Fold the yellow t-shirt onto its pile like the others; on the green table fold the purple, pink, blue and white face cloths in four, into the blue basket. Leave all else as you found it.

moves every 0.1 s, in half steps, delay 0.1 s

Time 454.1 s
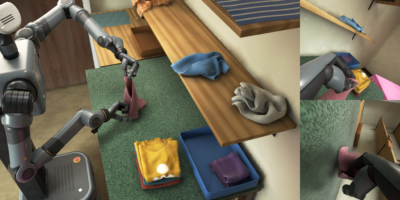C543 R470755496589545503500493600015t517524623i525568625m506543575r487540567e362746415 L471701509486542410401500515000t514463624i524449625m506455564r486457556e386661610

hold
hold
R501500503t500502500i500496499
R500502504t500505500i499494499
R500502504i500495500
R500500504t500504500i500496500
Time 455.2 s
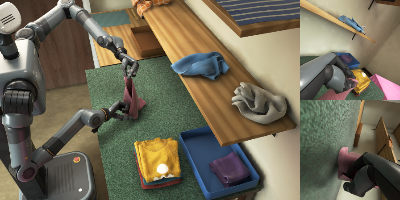C543 R470755497589545503500493600003t517532623i525559625m506543575r487540567e363746416 L471701509486542410401500515000t514463624i524449625m506455564r486457556e386661610

Rt500504500i500495500
Rt500504500i500495500
Rt500504500i500495499
Rt500504500i500494499
Rt500506500
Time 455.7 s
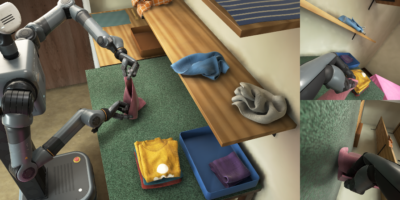C543 R470755497589545503500493600000t517536624i524553625m506543575r487540567e363747416 L471701509486542410401500515000t514463624i524449625m506455564r486457556e386661610

Ri500494498
Rt500504499i500496499
Rt501509497i499490497m500500499r500500499
Rt502514495i499485494m500500497r500500497
R501498498499500502500t502517494i499483493 L499500502502502501500
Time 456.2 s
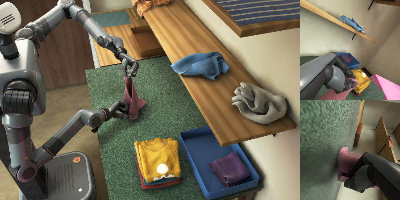C543 R470755497589545503500493600000t516537624i524552625m506544575r487540567e363746416 L471701509486542410401500515000t514463624i524449625m506455564r486457556e386661610

R502496496498498504500t502517494m500500497r500500497 L499498502503504499500
R502494494500498506500m500500497r500500497 L497498503505506498500
R500492494499498508500m500500497r500500497 L498498506508506497500
R501490492499498508500m500500497r500500497 L497500507509508495500
R504488491500498511500m500500497r500500497 L495498507509510495500
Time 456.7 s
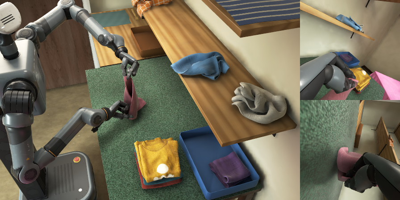C543 R470754496587549504499494600000t516538624i524551625m506544570r487540562e366746413 L471701510483547413402501520000t514463624i524449625m506455564r486457556e386662611

R505486489499498513500m500500497 L494498509510512496500
R505484487498496514500m500500497r500501497 L496498509513512495500
R506482485498496514500m500500497 L494498509516514493500
R504480484498496516500 L494496510516516493500
R503478486498496516500m500501498r500501499 L493496512516516493500
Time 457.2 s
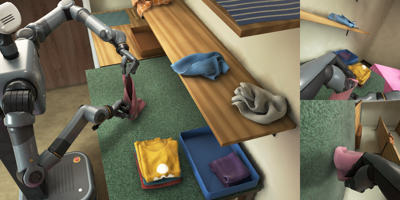C543 R472750492580560506497495600000t516538624i524551625m506544565r487541557e375742407 L469701512476558422405503532000t514463624i524450625m506455564r486457556e386664611

R505476487498496516500 L493496512516514493500
R505476487498496516500r500501499 L494496510516514493500
R503474488498496516500 L494496510516516493500
R505474489498496516500r500501500 L492498510516516492500
R504474491498496516500 L493498512516516492500
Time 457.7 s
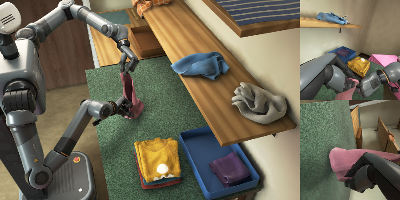C543 R472743489569572507494496600000t516538624i524551625m506545564r486542556e386737401 L467701516470571436411503546000t514463624i524450625m506455564r486457556e387664611

R504472491498496516500 L493496512516516493500
R503472493498496516500e537488500 L493496512516514493500
R503472493498496516500 L493498512516514493500
R502470494498496516500 L491498511516516493500e502484494
R502470496498496516500 L491498511515516491500
